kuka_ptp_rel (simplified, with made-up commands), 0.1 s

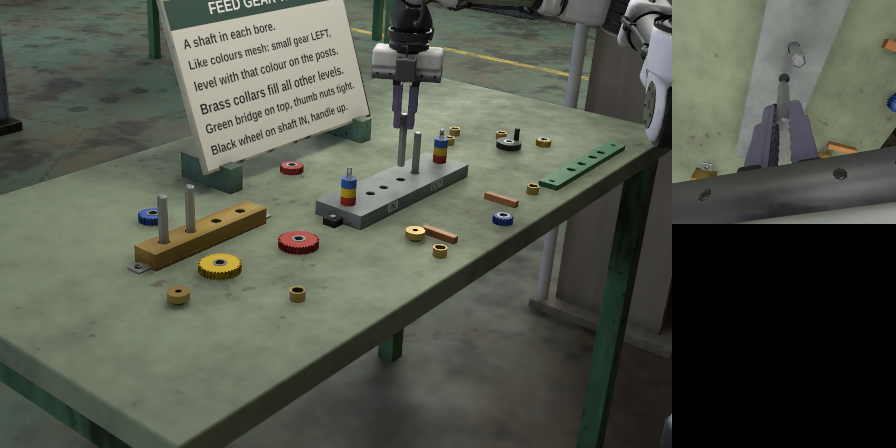R joints 59 98 -83 109 -79 94 -70, 705 -30 949, -1 1 -100, -86 -51 0, 11. Torso joints 602. Base. Camera -115 1162 1411, 57 -71 -41, -77 -64 4

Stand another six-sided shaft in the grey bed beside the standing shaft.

GRIP(0.4)
